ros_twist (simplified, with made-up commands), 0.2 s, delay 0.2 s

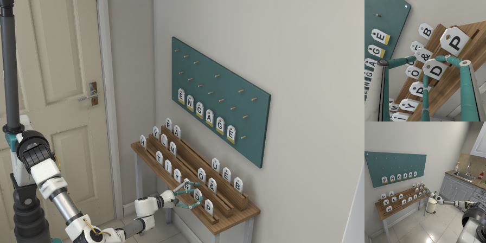R 727 -360 95, 99 3 -13, -13 0 -99, 62, tips 0 -35 199, 33 20 200, -33 21 200. Base. Camera -220 -1792 1536, 44 73 -52, 86 -51 1

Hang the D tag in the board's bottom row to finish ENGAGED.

twist: {linear: {x: 0.001, y: 0.001, z: 0.176}, angular: {x: -0.01, y: -0.03, z: 0.00}}
gripper: {position: 0.047}
thumb: {thumb_x: 0.000, thumb_y: 0.000, thumb_z: 0.000}
index: {index_x: -0.003, index_y: -0.007, index_z: -0.003}
middle: {middle_x: 0.008, middle_y: -0.013, middle_z: -0.001}
cmd_vel: {linear: {x: 0.000, y: 0.000}, angular: {z: 0.00}}
